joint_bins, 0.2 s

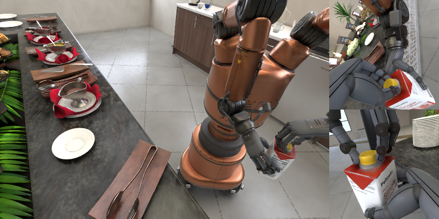R joints -8 64 -20 117 -33 -63 69, 520 -40 117, 24 83 -51, 96 -28 -2, 51, tips 13 7 105, 18 71 105, 3 71 105, -11 70 103. L joints -18 58 -11 77 34 53 -108, 520 -42 198, 0 0 -100, 14 99 0, 16, tips 20 -25 104, 17 -55 106, 4 -53 105, -10 -47 103. Torso joints 277. Camera 860 -376 564, -76 -3 -65, -10 99 6

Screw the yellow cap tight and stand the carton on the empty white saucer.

128 128 128 128 127 128 128 114 127 128 128 128 128 128 128 128 128 129 128 128 127 122 128 140 135 112 135 3 131 139 136 129 119 133 128 124 130 128 128 128 128
